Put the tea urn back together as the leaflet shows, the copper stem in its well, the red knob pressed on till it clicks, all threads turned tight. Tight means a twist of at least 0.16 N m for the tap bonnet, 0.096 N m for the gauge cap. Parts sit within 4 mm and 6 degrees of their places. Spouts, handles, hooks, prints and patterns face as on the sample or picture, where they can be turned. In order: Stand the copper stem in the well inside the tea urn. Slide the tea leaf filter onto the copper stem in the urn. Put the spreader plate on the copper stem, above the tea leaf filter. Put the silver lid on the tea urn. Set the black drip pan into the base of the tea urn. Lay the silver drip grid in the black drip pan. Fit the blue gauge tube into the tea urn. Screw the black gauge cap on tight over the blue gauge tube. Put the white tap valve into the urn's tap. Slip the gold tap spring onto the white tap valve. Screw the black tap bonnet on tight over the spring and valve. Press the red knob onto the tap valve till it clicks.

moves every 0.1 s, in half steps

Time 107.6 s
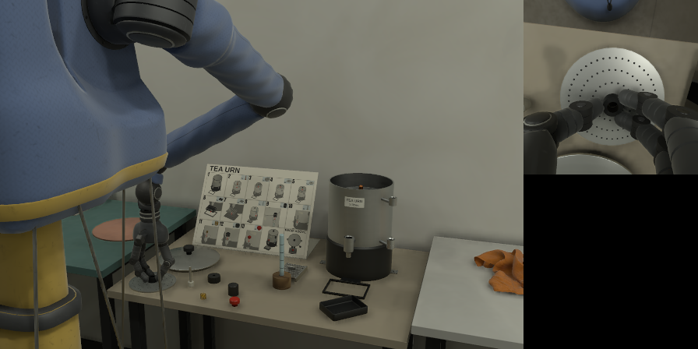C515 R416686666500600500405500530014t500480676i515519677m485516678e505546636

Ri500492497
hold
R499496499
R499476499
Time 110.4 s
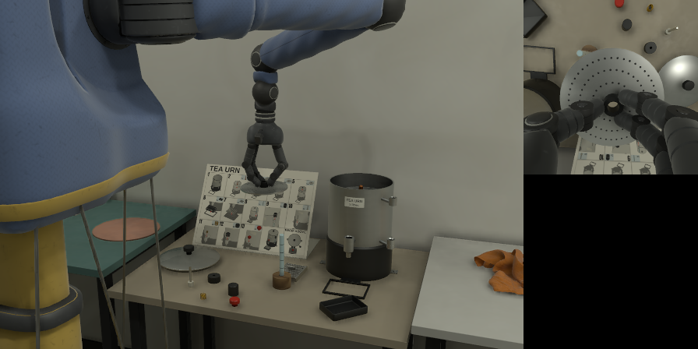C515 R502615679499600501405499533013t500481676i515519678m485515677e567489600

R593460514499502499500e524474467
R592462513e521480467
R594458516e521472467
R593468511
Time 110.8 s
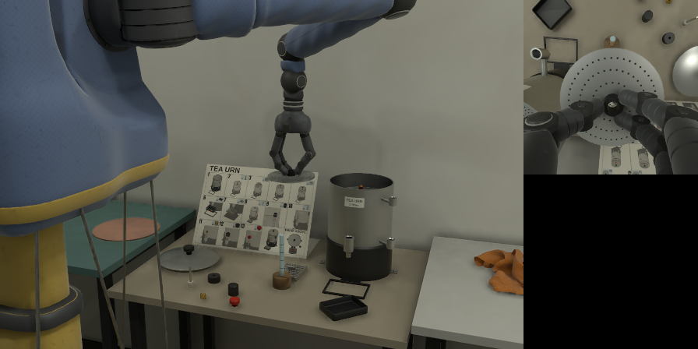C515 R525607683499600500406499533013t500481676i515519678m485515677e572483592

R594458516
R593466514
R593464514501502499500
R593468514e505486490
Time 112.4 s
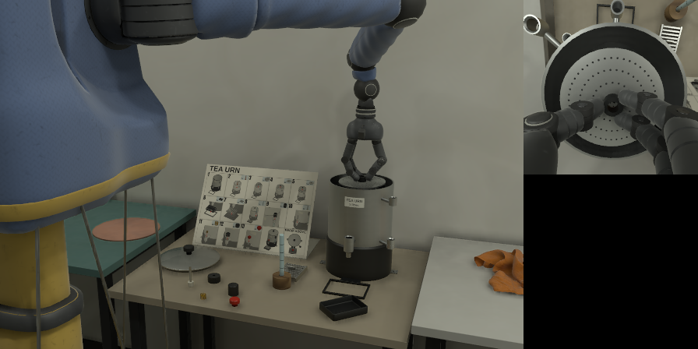C515 R578615691500600500406500535013t500481676i515518678m485515677e574488589

Rt500509497
hold
hold
R494496500
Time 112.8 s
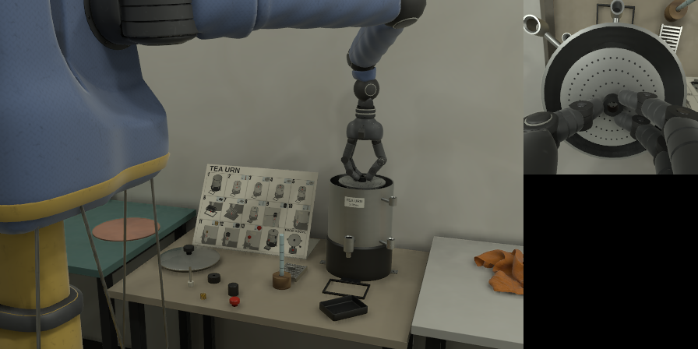C515 R578615691500600500406500535014t500480676i515518677m485515677e574488589

hold
hold
hold
R497498500
R496504501499500499500
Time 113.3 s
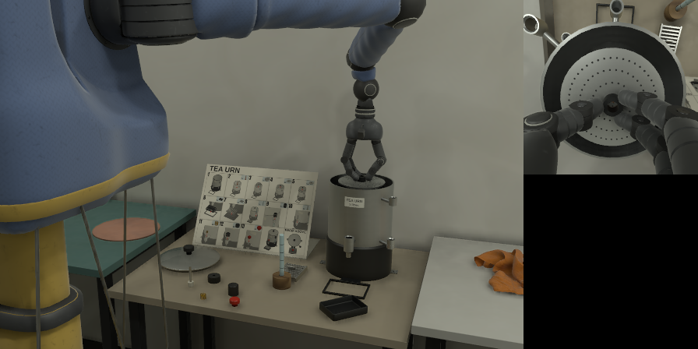C515 R578615691500600500406500535014t500480676i515518677m485515677e574488589

R494508500
R494508500497500500500
R496506498e491506517
R496506498
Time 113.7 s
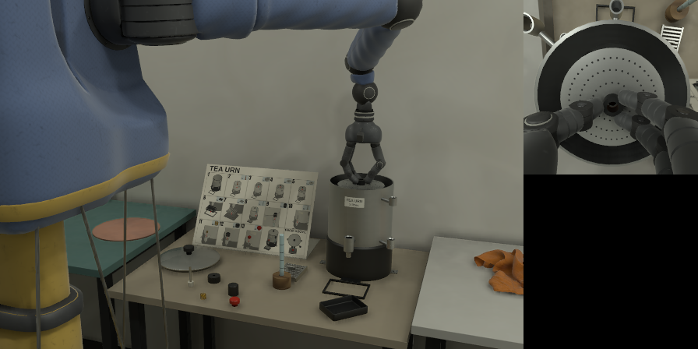C515 R577618691500600498406501535014t500480676i515518677m485515677e573489591

R496506498
R497508497
R497508500
R497508500t500512495i500490496
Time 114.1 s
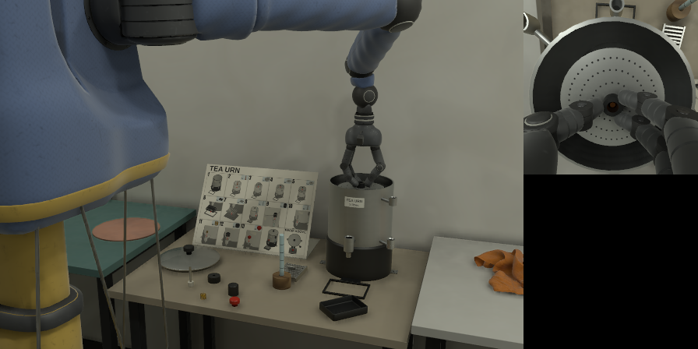C515 R577620691500600498406501535014t500480676i515518677m485515677e572490592

R496506498t500514495i500488496m500490497
R496506498501500499500t500516494i500487495m500489496
R496508498
R497508497
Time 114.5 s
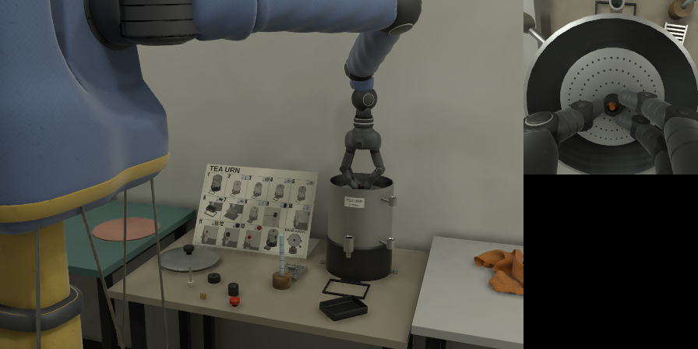C515 R577623691501600499406501535013t500481676i515518677m485515677e572492592

R499504499i500486495
R497500500
hold
hold
Rt500514494i500487495
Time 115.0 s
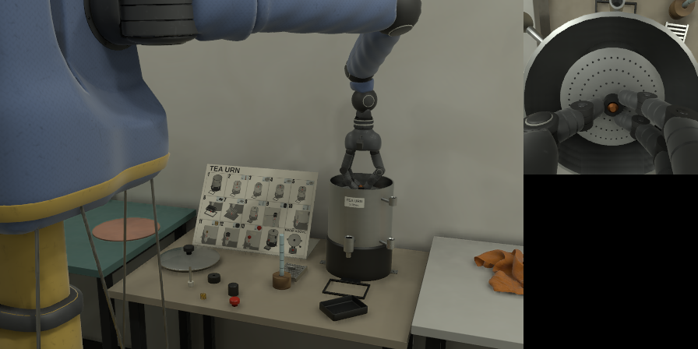C515 R577623691501600499406501535013t500481676i515518677m485515677e572492592

R497498500500502500500t500507497i500494498m500495498
R497498500500504500500t500499500i500500501m500501500
R496498498500504500500t500498500i500502500m500502500
R496496498500504500500t500498500i500503500m500503500
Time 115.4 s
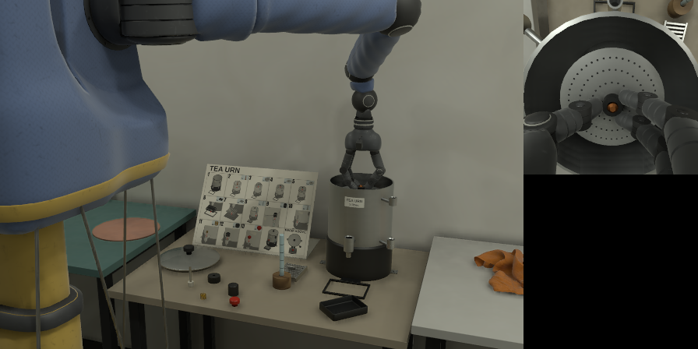C515 R577623691500600499407501537016t500479676i515519678m485516678e572493592

Rt500497500i500504500m500504500
R497490500t500491500i500510500m500512500
R497470500t500486500i500515500m500517500
R497446500t500489500i500511500
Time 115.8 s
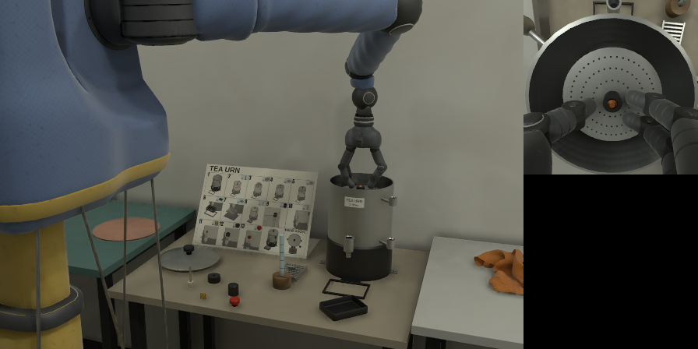C515 R577620692500600499408501538039t500468676i515531678m485529678e573491591

R497422497m500508500
R494408497t500498500e499450499
R483408499i500501500e497452500
R465420503500498500500e494466505
